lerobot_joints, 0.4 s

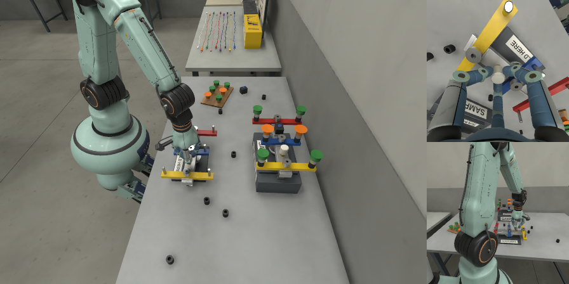R joints 30 8 127 8 37 -137, 300 -180 112, 0 0 -100, -20 98 0, 21, tips 0 -18 146, 16 9 146, -16 9 146. Torso joints 246. Base. Camera 451 -675 723, -8 68 -73, 100 8 -3
{"j1.pos": 29.9, "j2.pos": 8.1, "j3.pos": 127.1, "j4.pos": 7.7, "j5.pos": 36.8, "j6.pos": -137.4, "grip.pos": 15, "thumb_x.pos": 0.0, "thumb_y.pos": -18.0, "thumb_z.pos": 146.2, "index_x.pos": 16.1, "index_y.pos": 9.1, "index_z.pos": 146.1, "middle_x.pos": -16.2, "middle_y.pos": 9.3, "middle_z.pos": 146.1, "t1.pos": 245.9, "forward.pos": 0.0, "left.pos": 0.0, "turn_left.pos": 0.0}

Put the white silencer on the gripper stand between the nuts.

{"j1.pos": 29.8, "j2.pos": 9.0, "j3.pos": 127.3, "j4.pos": 7.9, "j5.pos": 35.8, "j6.pos": -137.6, "grip.pos": 4, "thumb_x.pos": 0.0, "thumb_y.pos": -10.5, "thumb_z.pos": 143.1, "index_x.pos": 6.7, "index_y.pos": 3.9, "index_z.pos": 141.8, "middle_x.pos": -6.1, "middle_y.pos": 2.7, "middle_z.pos": 140.5, "t1.pos": 245.9, "forward.pos": 0.1, "left.pos": 0.0, "turn_left.pos": 0.0}
